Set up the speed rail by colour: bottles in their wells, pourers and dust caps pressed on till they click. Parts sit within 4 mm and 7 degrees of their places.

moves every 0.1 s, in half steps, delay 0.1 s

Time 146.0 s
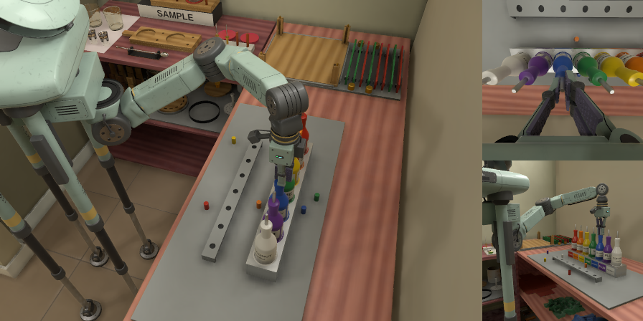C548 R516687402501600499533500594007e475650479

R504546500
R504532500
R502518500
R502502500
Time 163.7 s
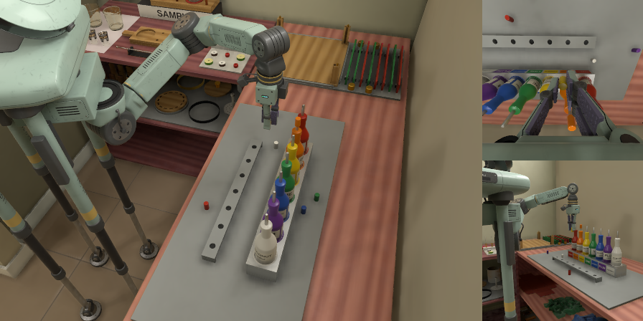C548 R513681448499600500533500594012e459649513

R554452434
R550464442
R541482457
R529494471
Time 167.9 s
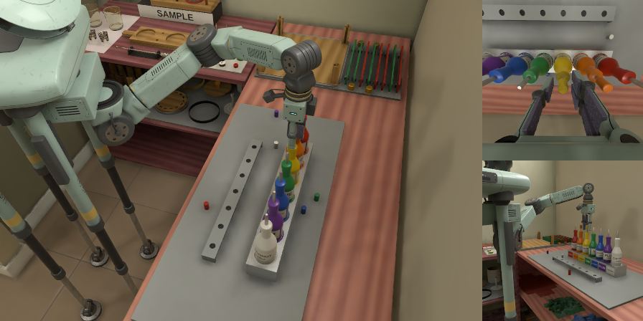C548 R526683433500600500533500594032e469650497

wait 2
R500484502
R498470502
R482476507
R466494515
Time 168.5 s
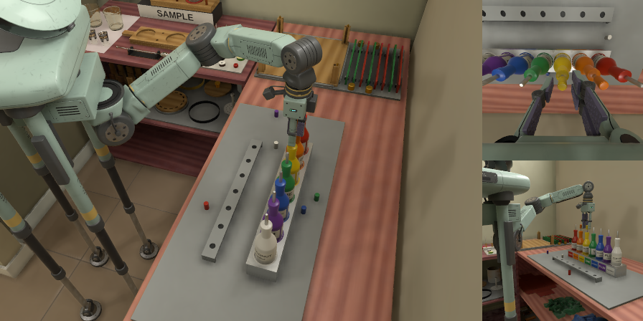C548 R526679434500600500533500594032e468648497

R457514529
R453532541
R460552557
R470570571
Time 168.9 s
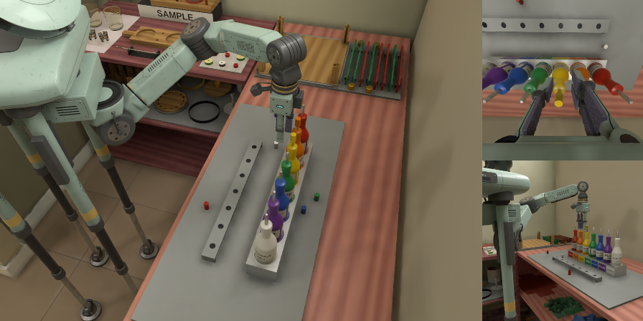C548 R516684441500600500533500594032e462651511

R484578575
R498580574
R508580574e470542553
R514584576
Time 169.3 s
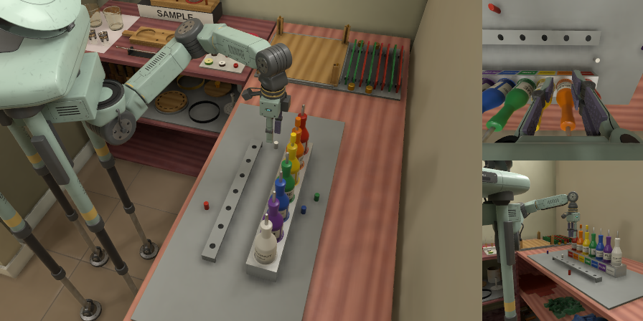C548 R514701457500600500533500594032e455660524

R516582576
R520582573
R520574567
R518566559
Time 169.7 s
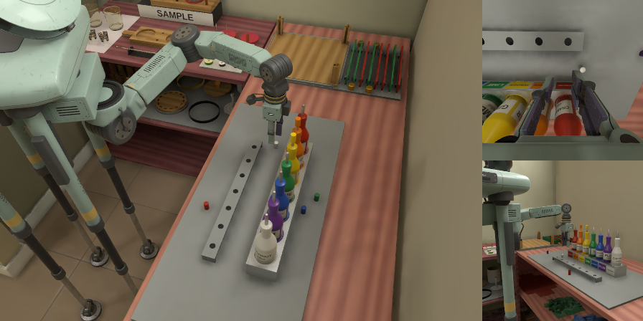C548 R518720474500600500533501594032e449670532

R515550544
R511534530
R504516514
hold
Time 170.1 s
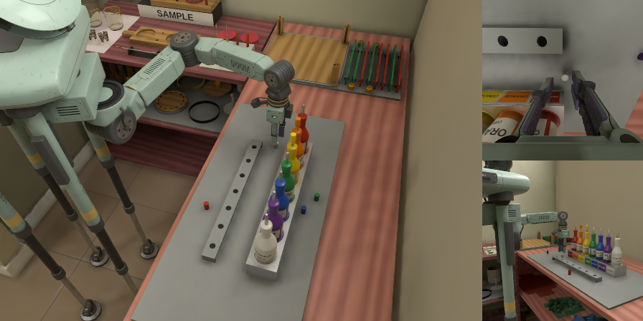C548 R520728481500600500533501594032e448675535

hold
hold
hold
R500516500
R500532500
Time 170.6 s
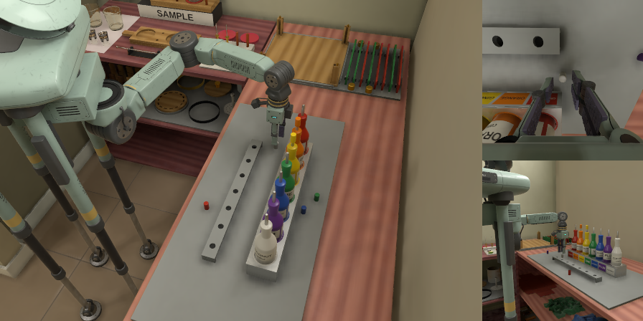C548 R520729481500600500533500594032e448676535

R500538500
R500532500
R500518500
hold
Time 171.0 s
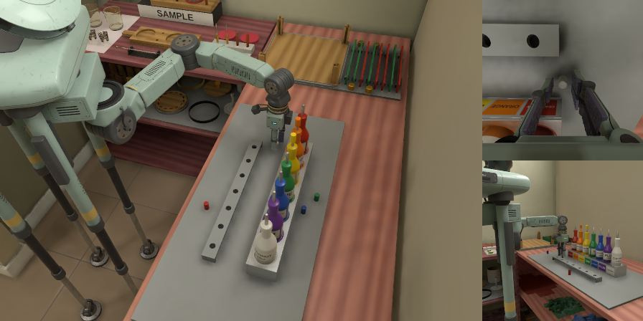C548 R520736481500600500533500594032e448679535

hold
hold
R500500500500500500468
hold
hold
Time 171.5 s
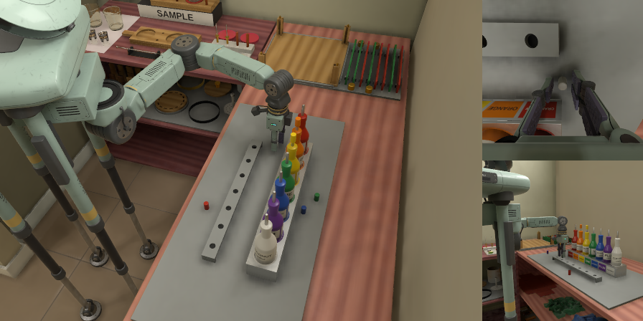C548 R520736481500600500533500594028e448679535

hold
hold
hold
hold
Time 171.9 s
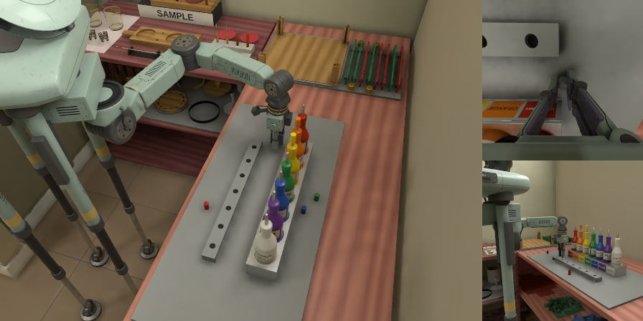C548 R520736481500600500533500594013e448679535

hold
hold
hold
R500482500
R498464496
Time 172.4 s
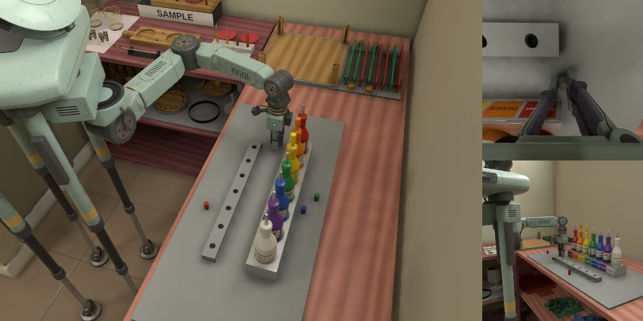C548 R520735481500600500533500594013e448678535

R493448480
R489440460
R482434441
R478428425
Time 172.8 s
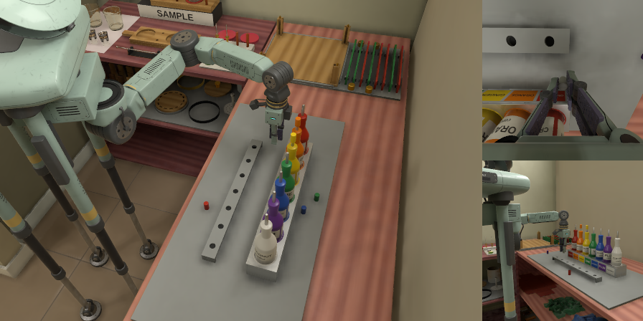C548 R518722473500600500533500594013e450671532

R478430419
R477432415
R475434411
R475438413
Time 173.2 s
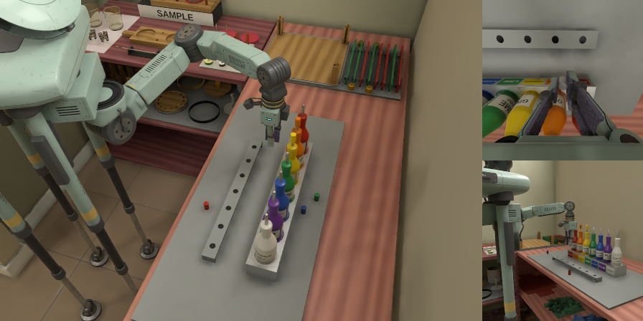C548 R513707455500600500533500594013e456662524

R477438413
R477440411
R477442409
R477442407
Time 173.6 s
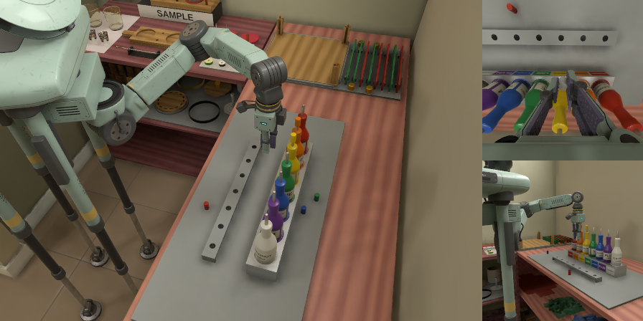C548 R508694436500600500533500594013e463654511

R479442407e522456427
R481446407
R483446402
R485452402
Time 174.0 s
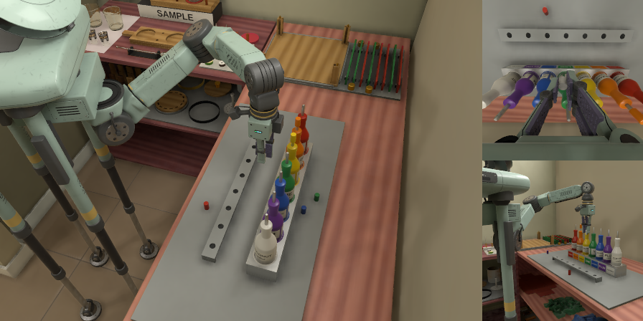C548 R504682415500600500533500594013e468645494

R489456400
R491460396e519490399
R497470396e521506395
R503478392
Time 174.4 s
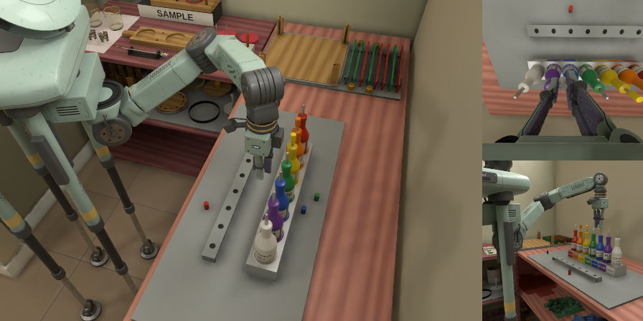C548 R502673392499600500533500594013e472643472

R507490400
R507498410
R506504436
R507506458
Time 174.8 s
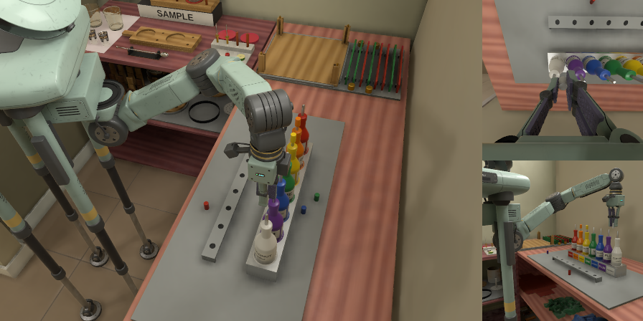C548 R504672373499600501533500594013e472644451

R505506480
hold
hold
hold
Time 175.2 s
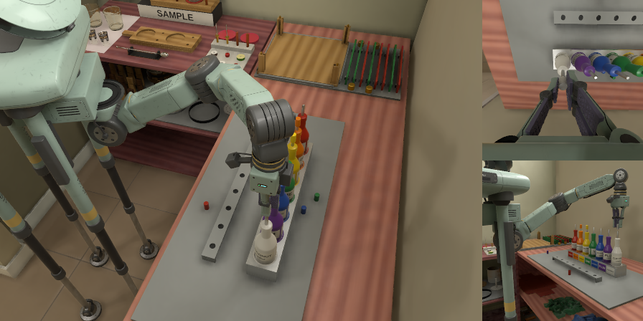C548 R504672371500600500533500594013e472644449

R502506500
R504512498
R504524498
R502532498
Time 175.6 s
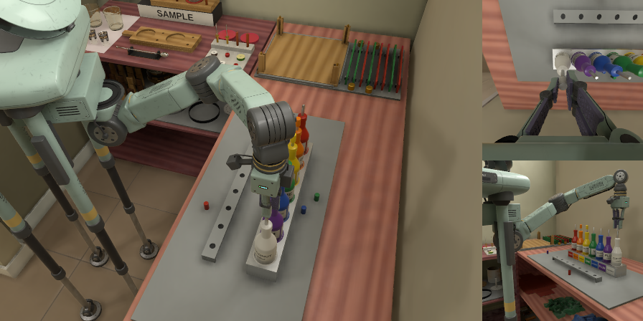C548 R505675370500600500533500594013e473645449

R500540500
R502556500
R504562500
R502534500
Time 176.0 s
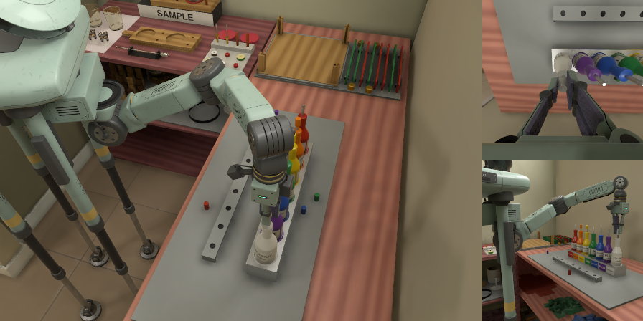C548 R505682370500600500533500594013e475648451

R502528500
hold
R506514500
R504498500
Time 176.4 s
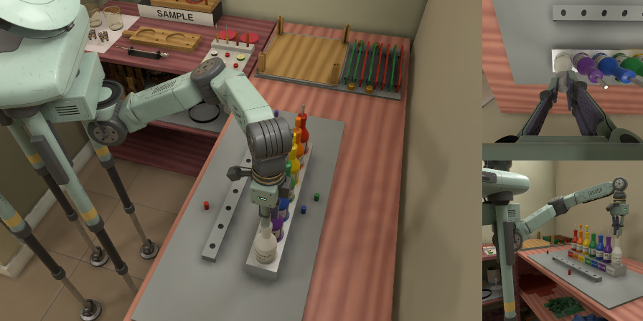C548 R504683370500600499533500594013e475649452

R504484500
R500472500
R498474500
hold
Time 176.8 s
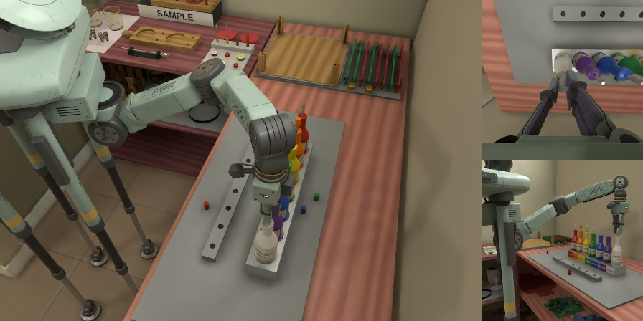C548 R505679370500600500533500594012e474647450

R500496500
hold
hold
hold
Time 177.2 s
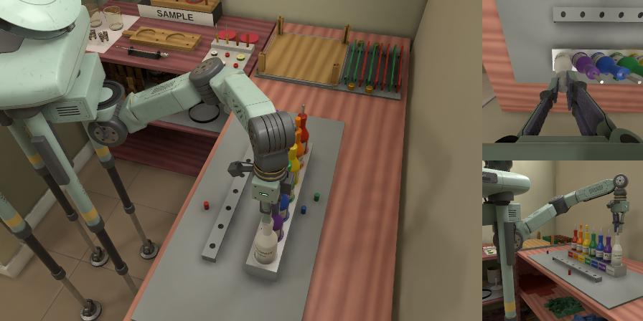C548 R505679370500600500533500594012e474647450

hold
R500506500
R500514500
R500516500
R500510500
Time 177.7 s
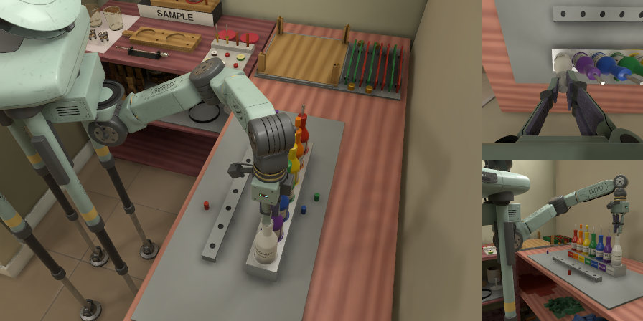C548 R505681370500600500533500594012e475648451

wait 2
R500498500
hold
R500500500500500500520
hold
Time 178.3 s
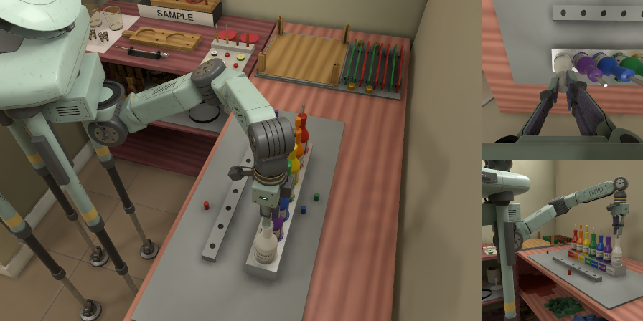C548 R505682370500600500533500594012e475648451

hold
hold
hold
hold
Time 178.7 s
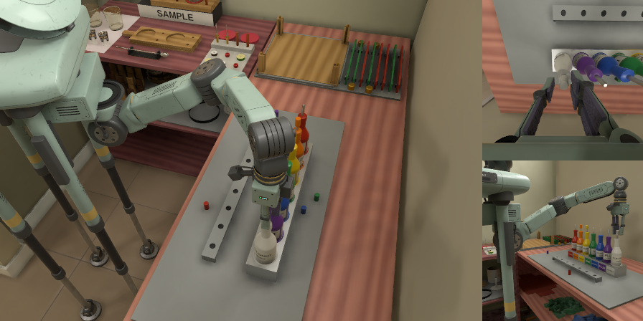C548 R505682370500600500533500594033e475648451

hold
hold
R500486500
R498472502
R484474506
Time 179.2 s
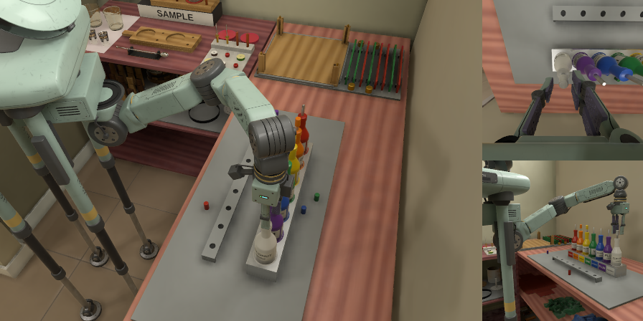C548 R505679371500600500533500594033e474647451

R468490515
R459512529
R453530541
R448546552
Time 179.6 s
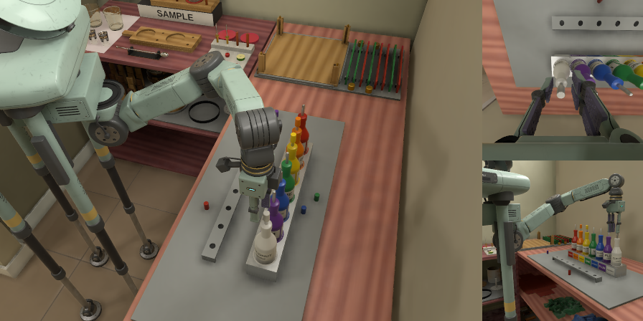C548 R496681376500600500533500594033e475646460

R444556560
R446562564e501512584
R446568566
R448572568
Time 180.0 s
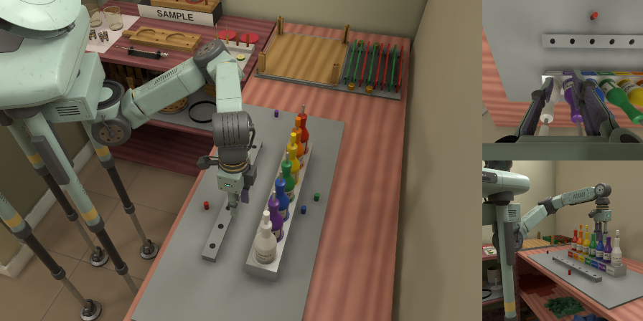C548 R484694389501600500533500594033e475649478

R452572567
R450576570
R452574567
R454574565
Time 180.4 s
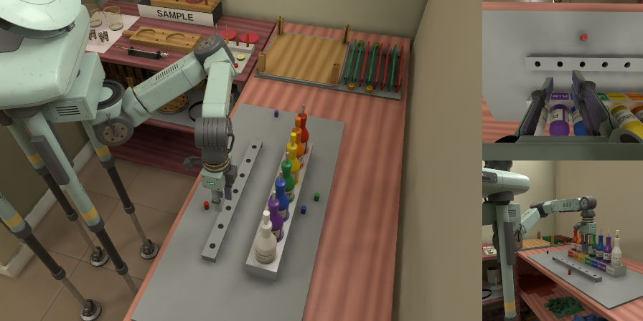C548 R473710404501600500533500594033e473656494

R456572563
R462564559
R466556551
R475540537
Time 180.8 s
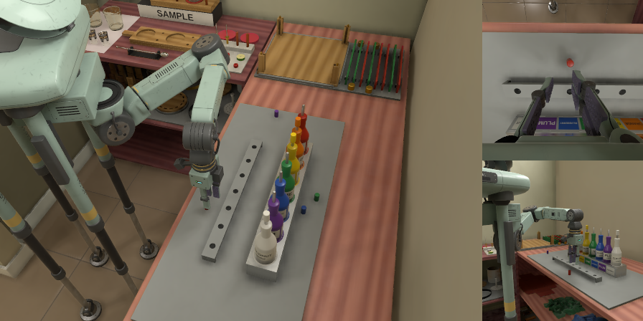C548 R464724417500600499533501594033e469663507

R483528525
R490516512
hold
hold
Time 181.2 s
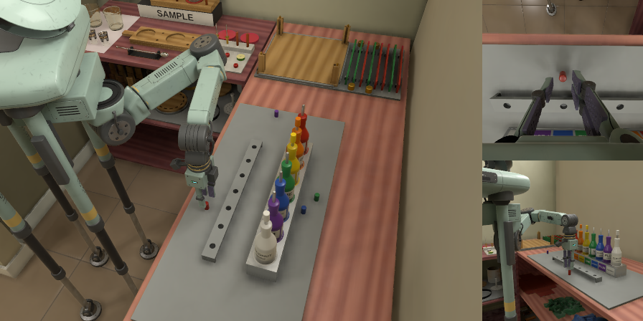C548 R462728420500600500533500594033e468665510

hold
R500516500
R500534502
R500538502
R500530500
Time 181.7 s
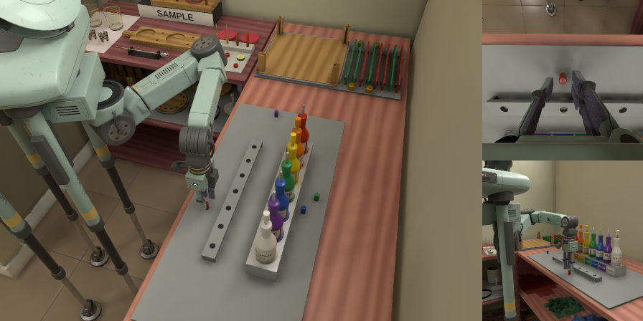C548 R462733420500600500533500594033e469667510

R500516498
hold
hold
hold
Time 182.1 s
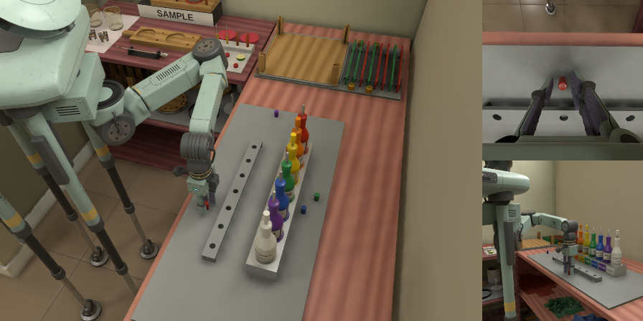C548 R462736420500600500533500594033e469668510

R500500500500500500467
hold
hold
hold
hold
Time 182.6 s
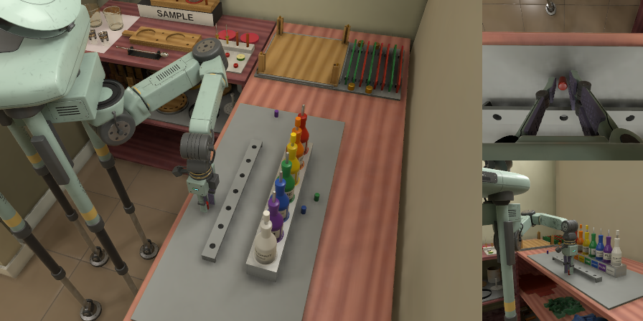C548 R462736420500600500533500594014e469668510

hold
hold
hold
hold
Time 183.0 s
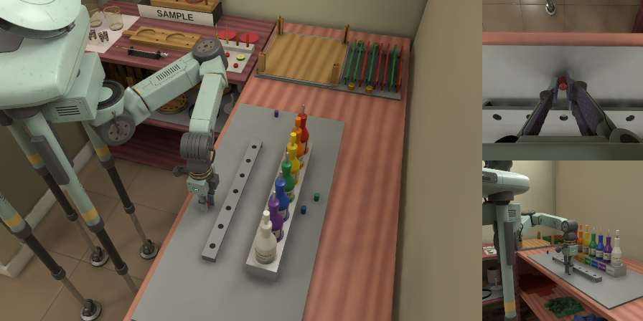C548 R462736420500600500533500594013e469668510

hold
R500482500
R502462502
R516448514500496500500
R535440523500492500500
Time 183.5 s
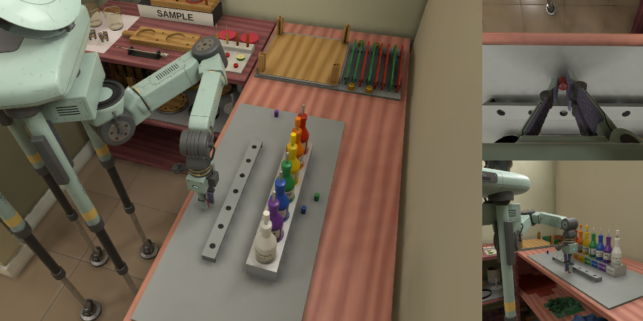C548 R463731420500600500533500595012e467665512

R551434534502490500500
R563428544502486500500
R569428548500484500500
R572432550500484500500
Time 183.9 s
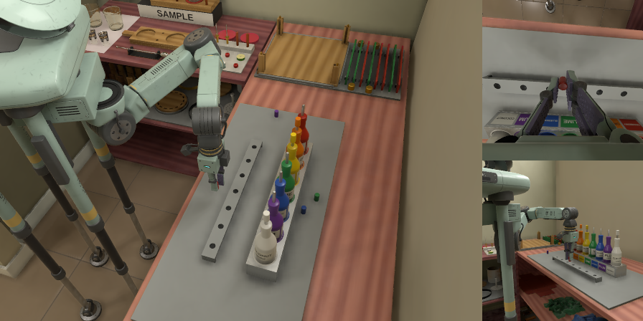C548 R474716429500600500524500597012e460661519

R576432550502484500500
R576434550502484498500
R574438550502486498500
R578436552500484498500e486474500
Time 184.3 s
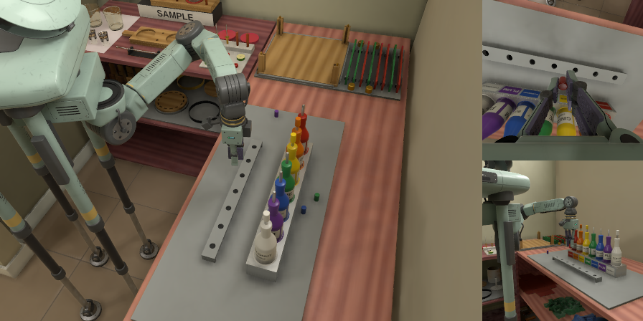C548 R490701440500600500512500599012e456658522

R576438550500484500500
R580438550502484500500
R577442546502486498500
R581442548502484498500
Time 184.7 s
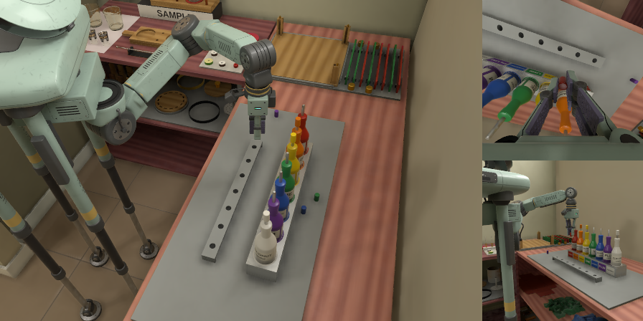C548 R507687451499600500500500600012e456653519

R583446545502484498500
R585450541500484498500
R583458533500486498500
R579468528502486498500
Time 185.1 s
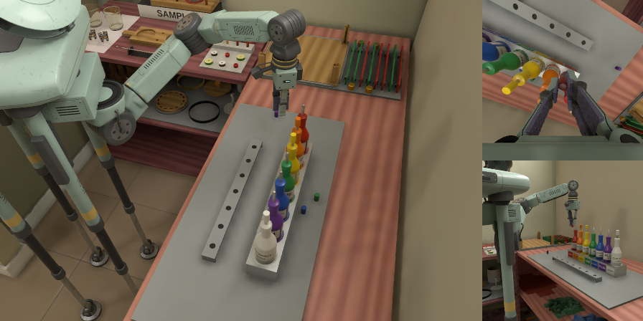C548 R525675461499600499488501599012e460649511

R563482518502488498500
R544494511502492498500
R524500505
R508502500
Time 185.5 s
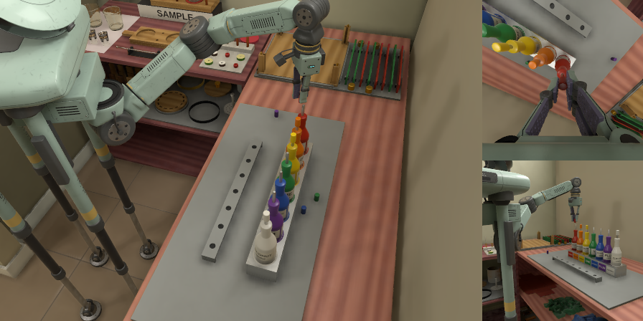C548 R536672465499600500481500598012e464648504

hold
hold
R500508498
R502516496
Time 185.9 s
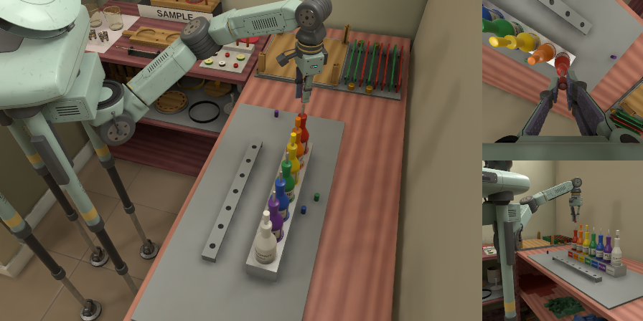C548 R537672465500600500481500598012e464648504

R502526498
R500534500
R500538500
R500542500
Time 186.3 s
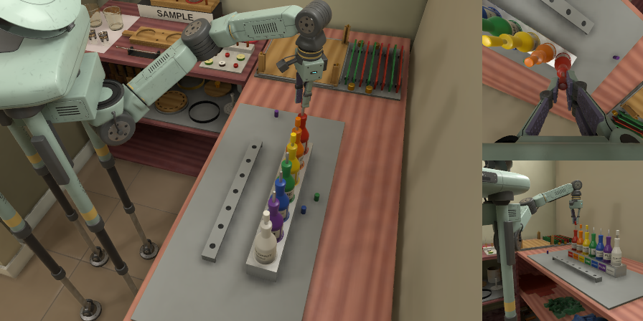C548 R537678464500600500481500598012e464651507

R500538500
R500540500
R502542500
R504532500
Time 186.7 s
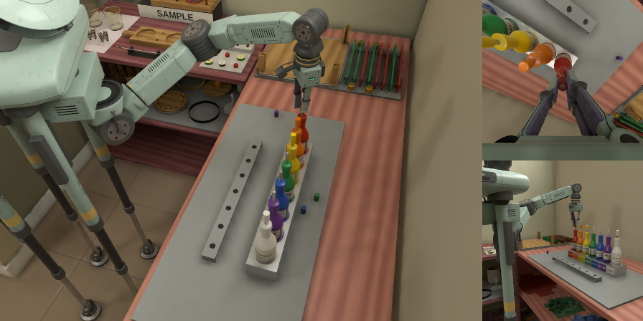C548 R537682464501600500481500598013e464653509

R502510500
R500492500
R500478500
R500466500
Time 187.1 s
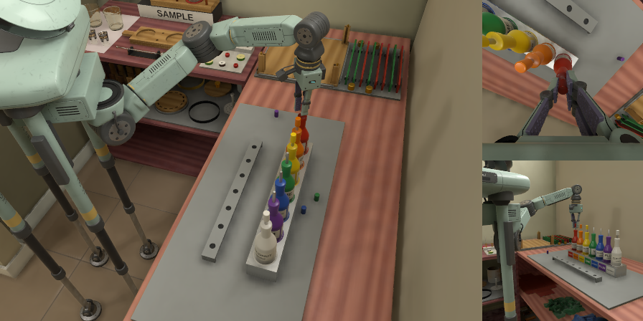C548 R537683464500600500481500598012e465653508

R498474498
hold
R500498500
hold
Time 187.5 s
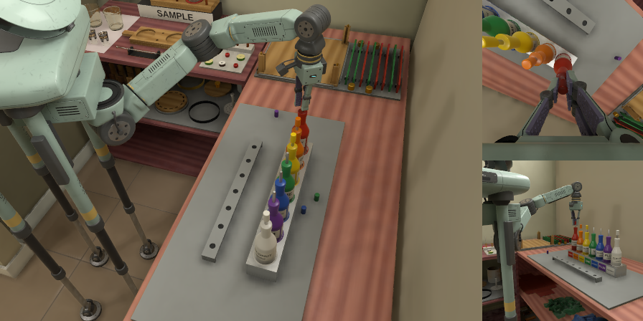C548 R537679464500600500481500598012e464651507

hold
hold
R500510500
R500520500
R500522500
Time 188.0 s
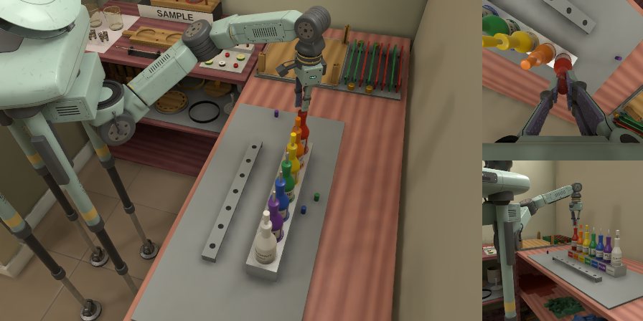C548 R537681464500600500481500598012e465652508

R500514500
hold
hold
R500498500
hold
